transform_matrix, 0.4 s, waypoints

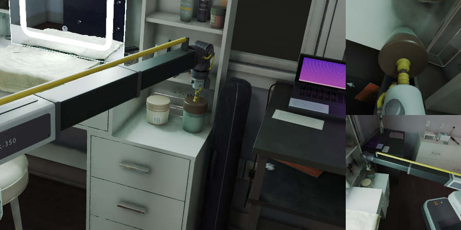R 551 947 119, 0 0 -100, -39 92 0, 0. Camera 541 -624 811, -4 90 -44, 99 9 9
matrix: -0.920 -0.392 -0.001 0.551 -0.392 0.920 0.002 0.947 0.000 0.002 -1.000 0.119; gripper: 0.000

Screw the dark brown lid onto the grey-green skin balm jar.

matrix: -0.967 -0.256 0.001 0.551 -0.256 0.967 0.002 0.947 -0.001 0.002 -1.000 0.099
